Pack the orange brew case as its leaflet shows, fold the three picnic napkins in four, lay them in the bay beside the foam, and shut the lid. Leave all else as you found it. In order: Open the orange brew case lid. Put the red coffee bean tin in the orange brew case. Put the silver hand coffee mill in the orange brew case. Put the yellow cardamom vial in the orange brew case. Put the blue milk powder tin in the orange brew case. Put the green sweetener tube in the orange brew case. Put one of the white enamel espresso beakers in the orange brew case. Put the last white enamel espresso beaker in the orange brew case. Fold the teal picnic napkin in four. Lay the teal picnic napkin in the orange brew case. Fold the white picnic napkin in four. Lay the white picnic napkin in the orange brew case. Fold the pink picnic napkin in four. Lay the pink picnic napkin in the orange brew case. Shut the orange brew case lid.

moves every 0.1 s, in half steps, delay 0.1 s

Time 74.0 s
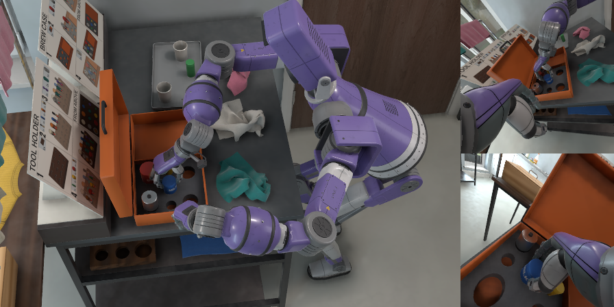C554 R451915523501600500402500482035t514521624i524571625m506572625r490543555e490864603 L475881464500600500561500421032t515477624i521430626m504430625r488430622e553863450

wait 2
R500502500t501509498i500496499m500496499
Rt500499500i500499500m500499500
Ri500501500m500501500
Rt500499500i500502500m500502500
Rt500499500i500503500m500503500
Rt500498500i500503500m500503500
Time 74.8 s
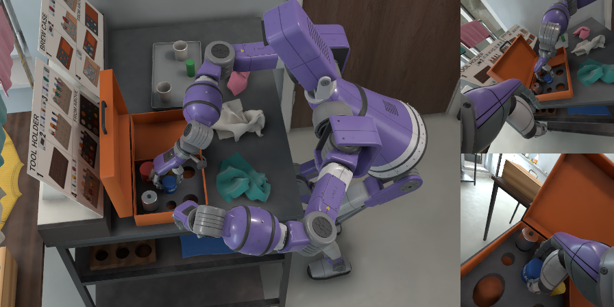C554 R451915523501600500402500482040t514519624i524574625m506574625r490543555e490864603 L475881464500600500561500421032t515477624i521430626m504430625r488430622e553863450

Rt500495500i500505500m500505500r500498504
Rt500496500r500497506
Rr500497507
Rt501499500r500499506
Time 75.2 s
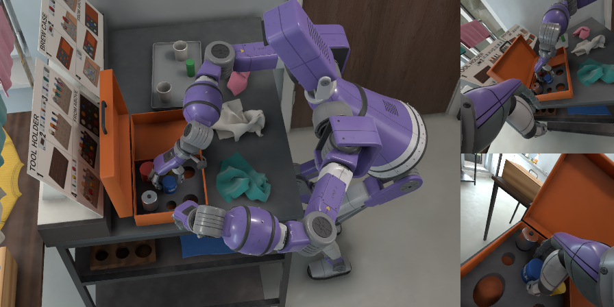C554 R451915523501600500402500482048t514515624i524578625m506579625r490540561e490864603 L475881464500600500561500421032t515477624i521430626m504430625r488430622e553863450

Rt501500500m501500500r500500505
hold
hold
hold
R500480500
